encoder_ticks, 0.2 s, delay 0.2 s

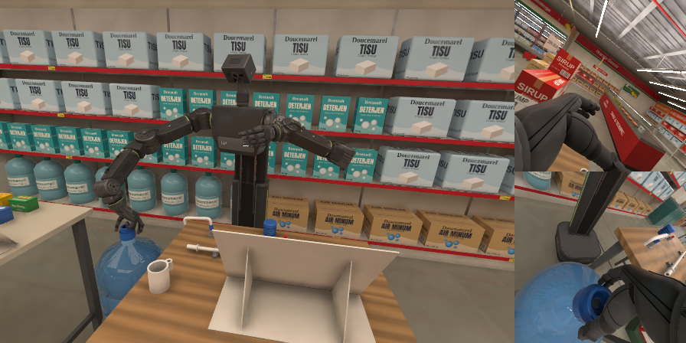R joints 70 33 -101 47 114 -73 -123, 546 -289 18, 17 -20 -97, -61 75 -26, 70, tips 13 -2 105, 20 81 105, 6 81 105, -8 34 56, -18 33 50. L joints 16 70 -5 144 29 -43 130, 473 183 450, 51 -84 -17, -86 -49 -13, 81, tips 13 10 103, 18 -89 104, 3 -89 105, -11 -90 102, -24 -88 86. Torso joints 785. Base. Camera 1191 487 574, -90 -31 -30, -34 94 5
2847,2428,896,2579,3346,1218,647,70,13,-2,105,20,81,105,6,81,105,-8,34,56,-18,33,50,2228,2843,1986,3688,2381,1562,3526,81,13,10,103,18,-89,104,3,-89,105,-11,-90,102,-24,-88,86,785,0,0,2048

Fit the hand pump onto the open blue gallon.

2845,2420,892,2567,3344,1214,629,62,12,2,104,20,75,105,6,76,105,-8,33,56,-18,33,50,2228,2843,1986,3688,2381,1562,3526,81,13,10,103,18,-89,104,3,-89,105,-11,-90,102,-24,-88,86,785,0,0,2048
